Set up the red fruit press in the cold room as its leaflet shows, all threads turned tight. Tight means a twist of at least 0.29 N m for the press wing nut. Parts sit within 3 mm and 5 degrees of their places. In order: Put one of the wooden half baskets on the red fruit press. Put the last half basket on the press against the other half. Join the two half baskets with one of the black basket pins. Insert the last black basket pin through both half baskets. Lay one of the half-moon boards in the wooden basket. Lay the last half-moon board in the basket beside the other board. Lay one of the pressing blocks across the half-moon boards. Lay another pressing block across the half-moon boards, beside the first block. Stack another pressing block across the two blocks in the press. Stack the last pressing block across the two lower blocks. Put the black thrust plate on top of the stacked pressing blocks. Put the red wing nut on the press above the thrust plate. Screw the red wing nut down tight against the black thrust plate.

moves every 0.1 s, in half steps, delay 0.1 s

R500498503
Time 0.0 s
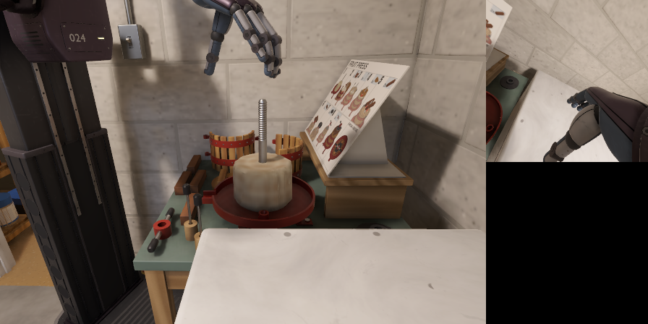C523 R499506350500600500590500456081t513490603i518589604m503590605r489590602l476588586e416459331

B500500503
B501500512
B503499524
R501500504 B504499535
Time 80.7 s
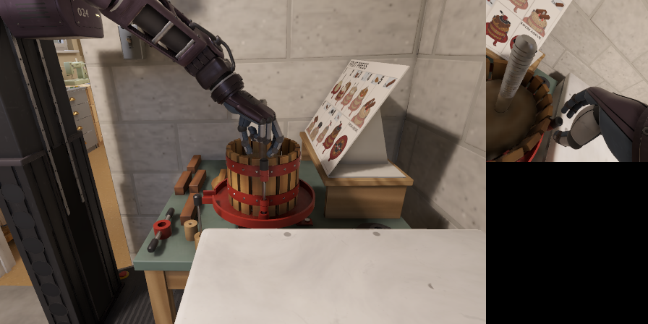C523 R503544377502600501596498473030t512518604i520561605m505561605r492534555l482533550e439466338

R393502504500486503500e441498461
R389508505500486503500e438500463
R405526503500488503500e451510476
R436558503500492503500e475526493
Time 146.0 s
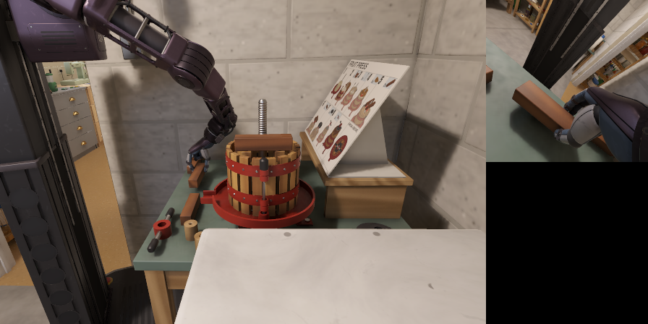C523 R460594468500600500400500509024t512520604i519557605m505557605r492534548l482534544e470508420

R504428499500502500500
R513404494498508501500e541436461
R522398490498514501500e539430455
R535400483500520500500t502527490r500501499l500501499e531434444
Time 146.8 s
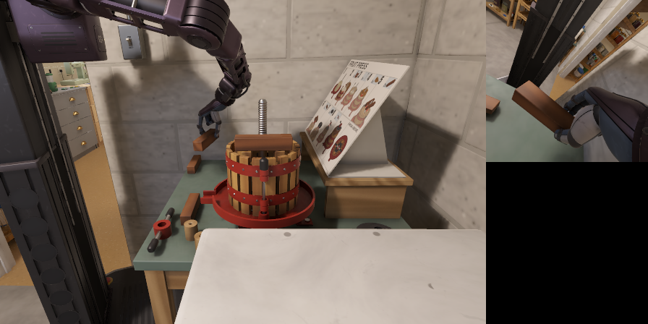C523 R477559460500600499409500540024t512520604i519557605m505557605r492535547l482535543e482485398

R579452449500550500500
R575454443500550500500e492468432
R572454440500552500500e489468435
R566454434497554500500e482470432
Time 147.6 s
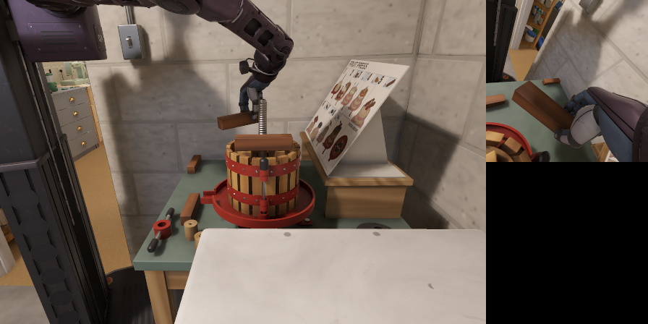C523 R507539432499600499463500593024t512520604i519557605m505557605r492535547l482535543e474472369

R546456416499550498500
R542472414498550501500
R537490420498546501500e474492462
R525520448500530500500e483504480
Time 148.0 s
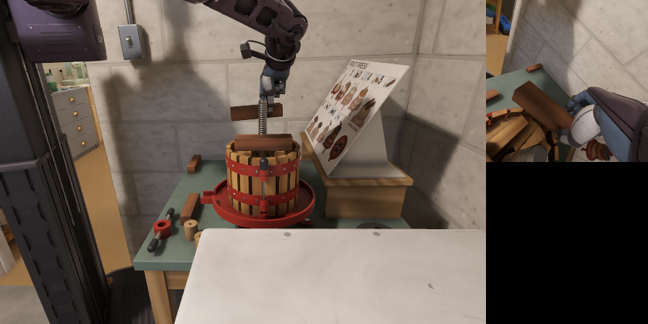C523 R518534412498600500502500600024t512520604i519557605m505557605r492535547l482535543e467469358

R511542478499514498500e495514496
R502534496
hold
hold
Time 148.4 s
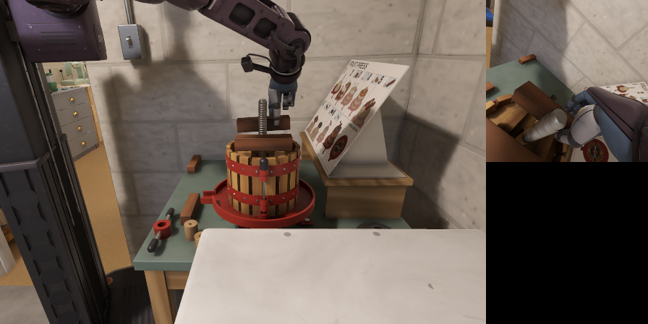C523 R519539410498600499505501600024t512520604i519557605m505557605r492535547l482535543e467471358

hold
hold
hold
R496510498502498506500
R497524495502498510500
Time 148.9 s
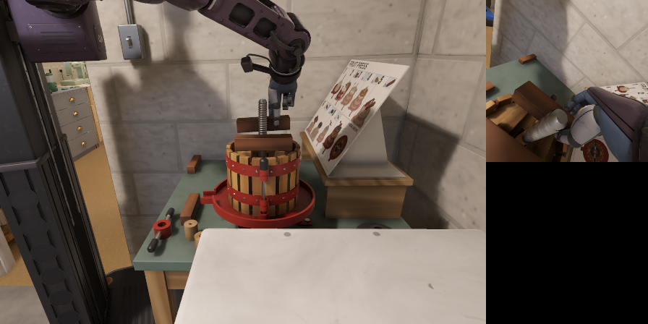C523 R518539410498600500504501600024t512520604i519557605m505557605r492535547l482535543e467472358

R497530495501498509500
R496528498
R498516501
hold
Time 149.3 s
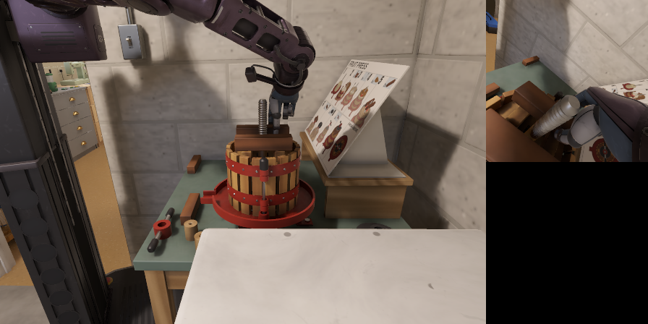C523 R518546409493600501503500600024t512520604i519557605m505557605r492535547l482535543e468476361

hold
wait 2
Rt501514496i500493498m500493498
Rt499500500i500499500m500499500
Rt500498500i500502500m500502500
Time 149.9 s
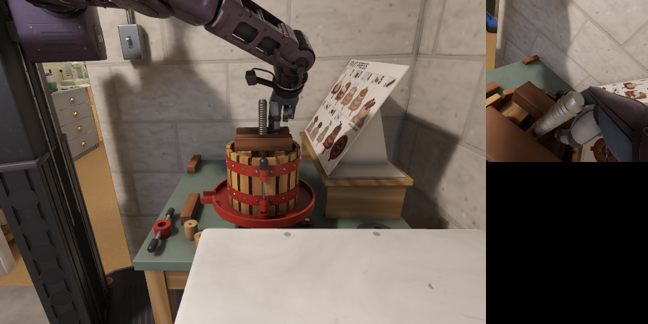C523 R518546409493600501503500600026t512519604i520557605m505557605r492535547l482535543e468476361

Rt500497500i499505500m500504500
Rt501495500i500507500m500506500r500500501l500500501
Rt501496500i500504500m500505500r500499505l501497503
Rt501498500m500502500r500499504l500499503
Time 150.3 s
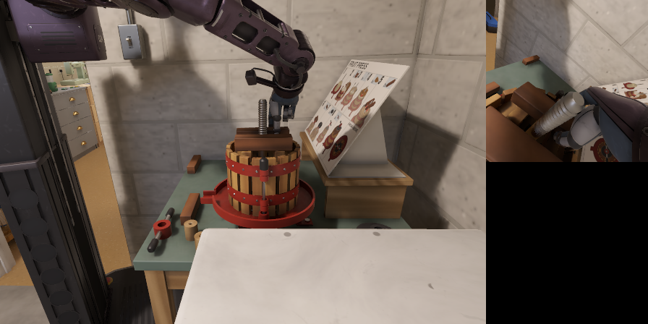C523 R518546409493600501503500600036t512514605i519563605m505563606r492535548l482535544e468475361

Rt500501500l500498505
Rr500500502
Rt500501500l500500503
Rr500500502l501500501
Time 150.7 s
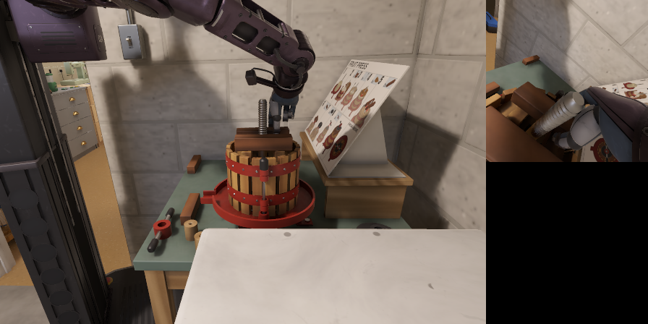C523 R518546409493600501503500600036t512515605i519563605m505563605r492534552l482533548e468475361

Rr500500502l501500501
hold
R497488502t500497500i500503500m500503500r500500502l500500501
R497470502
R502446506498496497500m500503500
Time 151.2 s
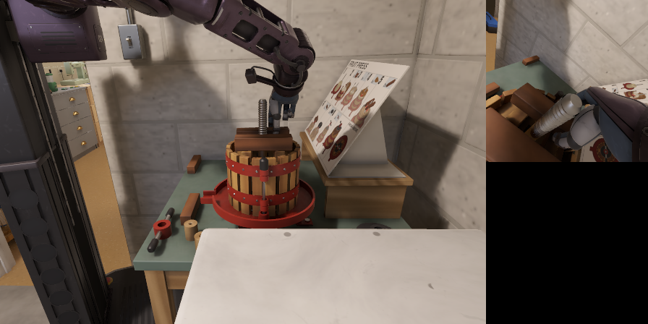C523 R518543409493600501503500600039t512514605i519565605m505565606r492534555l482533550e468474360

R512426514493486493500e505460504
R517410525488480489500e517452517
R515402536486480490500e516448523
R496418549489494495500
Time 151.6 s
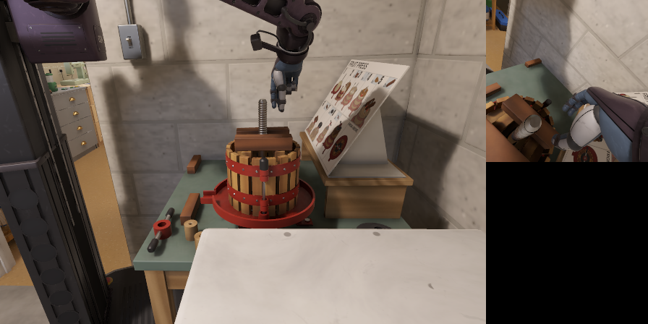C523 R522523415501600492491508599041t512512605i519566605m505566606r492534555l482533550e470465362

R468446569495516506500
R444478583500536514500
R433500589504546517500
R431512590505550518500e504480509
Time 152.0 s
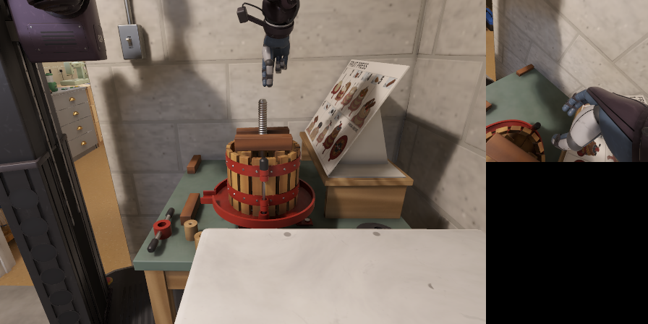C523 R512519430491599492512509599041t512512605i519566605m505566606r492534555l482533550e471460363

R433520593504552519500
R436524594503552518500
R437530595501552516500e526484550
R440534596500550514500e531494566
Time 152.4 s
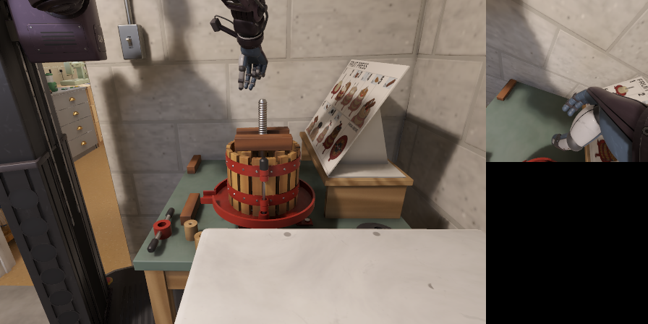C523 R498524449477597499546511588041t512512605i519566605m505566606r492534555l482533550e475455371

R444536595499550513500
R447538596499550513500
R450542596498550511500
R454546595495550511500
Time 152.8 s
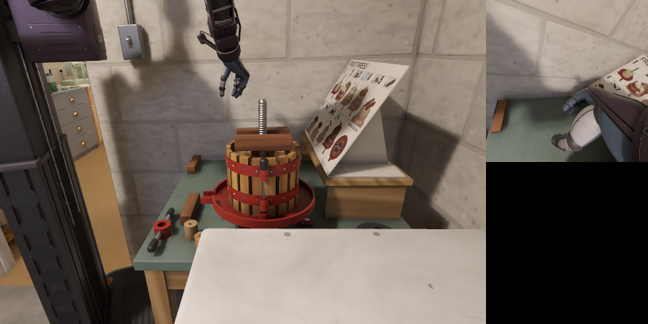C523 R487533470470595507572518567041t512512605i519566605m505566606r492534555l482533550e482459390

R457548596494548509500
R457552596493548507500
R456554594493546507500e495556618
R455560585495544506500e484552614
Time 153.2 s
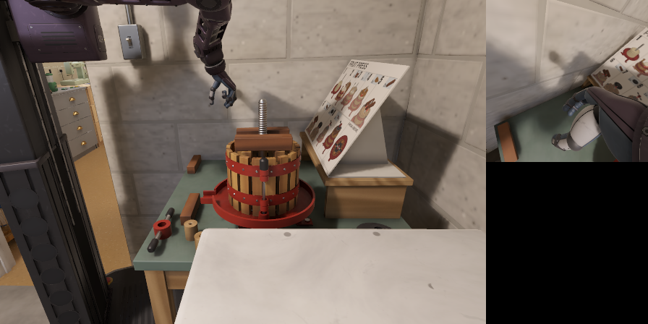C523 R476545493467593514590527533041t512512605i519566605m505566606r492534555l482533550e484471414

R452570575492542503500
R449580556493538500500
R443588533495534496500
R442590509495526493500
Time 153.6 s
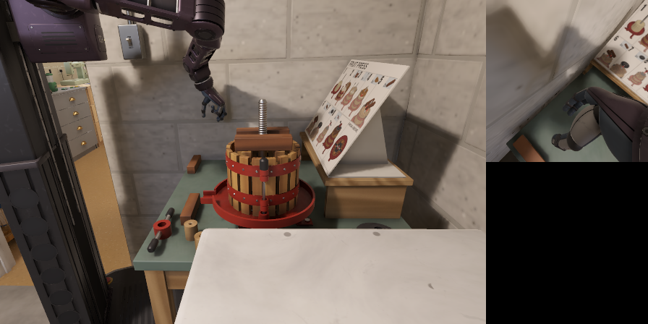C523 R467561503470594517595529509041t512512605i519566605m505567606r492534555l482533550e477486433

R448584488497518492500e462580519
R454576473499512491500e467574499
R456574465499506491500e470568492
R458570461499504488500e470564485
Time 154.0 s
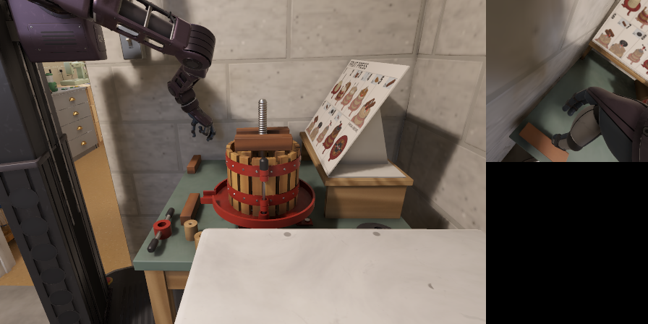C523 R457578498478596518597523499041t512512605i519566605m505567606r492534555l482533550e469502435

R460568460499502488500e466566480
R465558464499502491500
R475544471498502494500
R486526483
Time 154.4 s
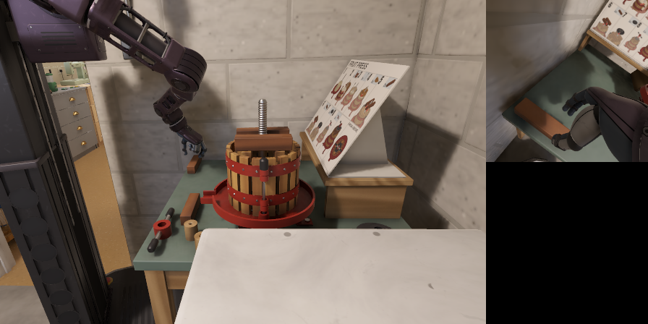C523 R450590491484597518599516498041t512512605i519566605m505567606r492534555l482533550e463513432

hold
hold
R498500501
R498500501
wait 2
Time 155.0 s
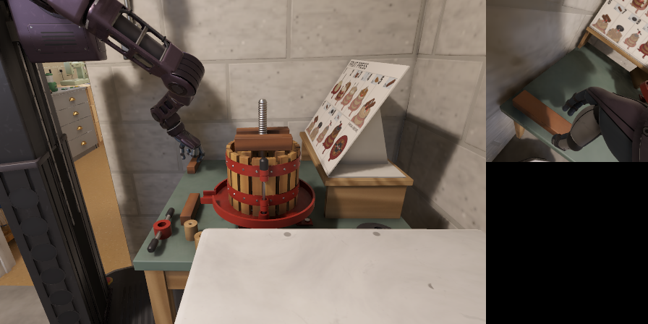C523 R450592490485597518599516498041t512512605i519566605m505566606r492534555l482533550e463514431

R501518502
R501536502500500497500
R500542500
R500536500e474528491
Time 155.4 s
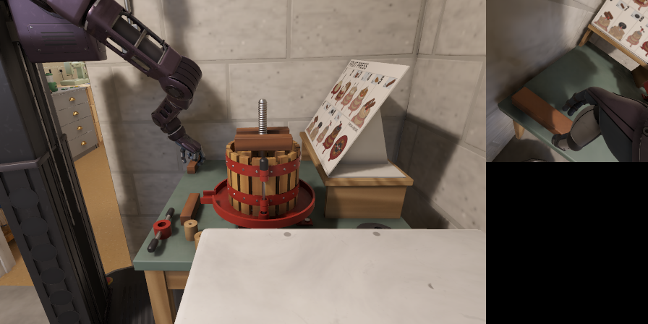C523 R450598490486597518599515498041t512512605i519566605m505567606r492534555l482533550e460517432

R500520500e483522490
hold
R498502501
hold
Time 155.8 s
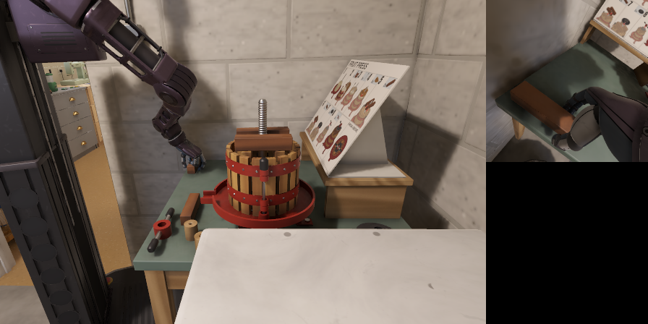C523 R450601490486597518599515498041t512512605i519566605m505566606r492534555l482533550e457520430

R498500501
Rt500506500i500495500m500495500
hold
Ri500495500m500495500
Rt500505500i500495500m500494500
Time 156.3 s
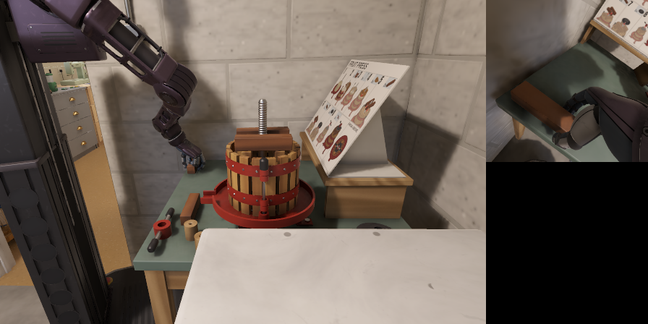C523 R450601490486597518599515498033t512517605i519562606m505562606r492534555l482533550e457520430

Rt500504500i500495500m500494500
Rt500504500i500494500m500494500
Rt501505499i500497499m500498499
Rt502516496i500494498m500494497r500500499l500500499
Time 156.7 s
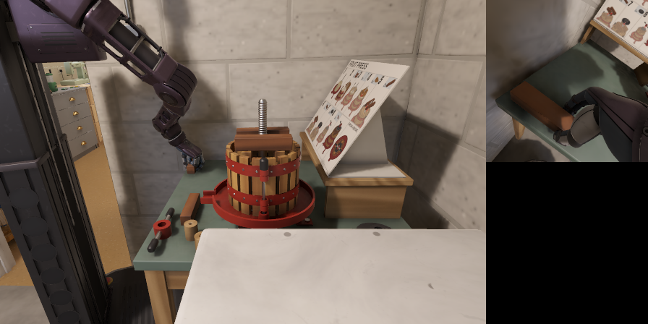C523 R450601490486597518599515498028t512518605i520558606m505558606r492534555l482533550e457520430

Rt503526491i499490496m500490495r500500497l500500498
Rt503527490i499488496m500487495l501500498
R500498500t502527490i498486496m499486495l501500498
R500486500t502525491r500500498l501501498
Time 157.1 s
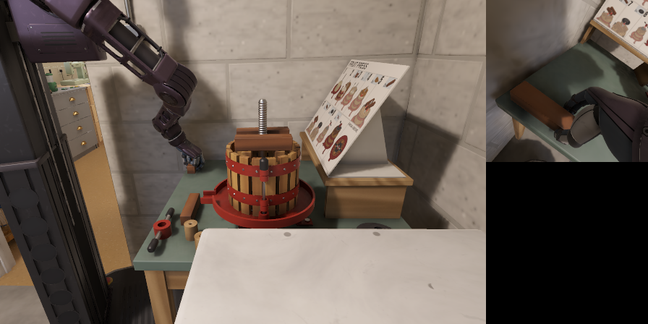C523 R450601490486597518599515498025t513521604i520558605m506558605r492534552l482533548e457520430

R498474501r500500498l500500498
R498470501r500500498l500500498
R498472501
R500484500r499500498l500500498
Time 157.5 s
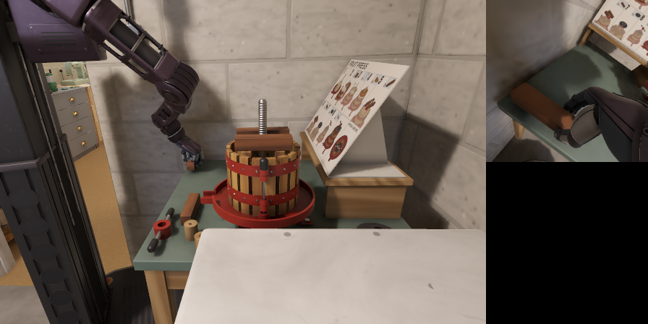C523 R450595490486597518599515497025t513521604i519558605m505558605r492534550l482533545e460518429

hold
hold
Rt502526491r500501499l500501499
R498498501
hold
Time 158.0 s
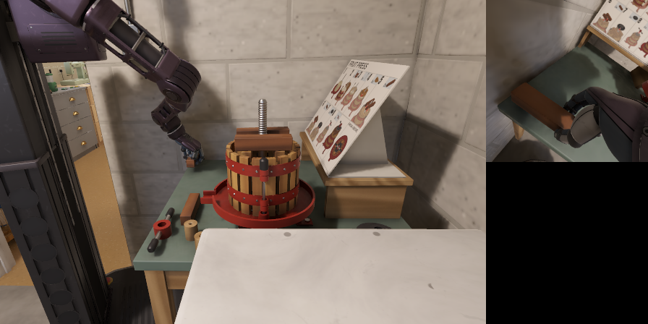C523 R450594490486597518599515498025t513521604i519558605m505558605r492534548l482534544e460517429

R500482497504498502500
R505452489509496506500r500501499l500501499e535472473
R515430472512496506500e552456452
R526424450512496506500e556450429
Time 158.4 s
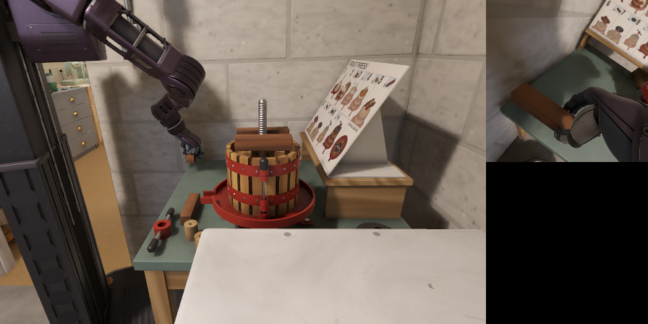C523 R451586487482596523598518501025t513521604i519558605m505558605r492535547l482535543e466512423

R535426431510496503500e553448412
R541432422508496501500e543446401
R543438419507496500500e534442398
R542442417504498499500e522440399
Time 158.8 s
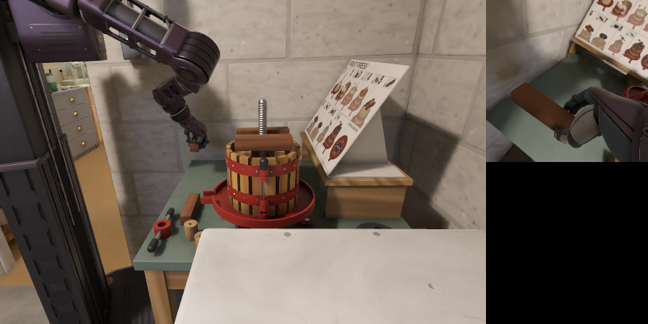C523 R460571471480594529598519505025t513521604i519558605m505558605r492535547l482535543e476500403

R540442418504500499500e513438396
R542440417503500498500e501436394
R543440419503498498500e490432392
R541440420503498498500e479430393
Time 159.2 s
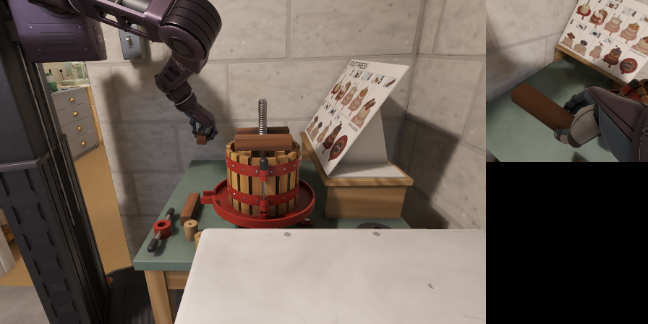C523 R470558453481593531598518506025t513521604i519558605m505558605r492535547l482535543e477487380

R540440421503500498500e465434395
R540440421502502496500e453438398
R541438420501502494500e441440402
R541440420501502494500e426454405
